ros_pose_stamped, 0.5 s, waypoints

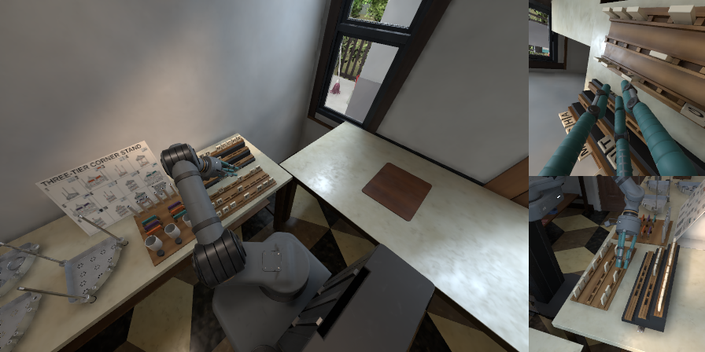R 607 -184 93, -1 -72 -69, -86 36 -37, 27. Base. Camera -1 118 823, 49 -42 -76, -65 -76 0
pose: {position: {x: 0.6067, y: -0.1836, z: 0.0925}, orientation: {x: 0.450, y: -0.802, z: 0.339, w: 0.196}}
gripper: {position: 0.0266}
base: {forward: 0.0000, left: 0.0000, turn_left: 0.000}

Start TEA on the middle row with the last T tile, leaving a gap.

pose: {position: {x: 0.5839, y: -0.1873, z: 0.0797}, orientation: {x: 0.449, y: -0.804, z: 0.333, w: 0.202}}
base: {forward: 0.0001, left: 0.0001, turn_left: 0.000}
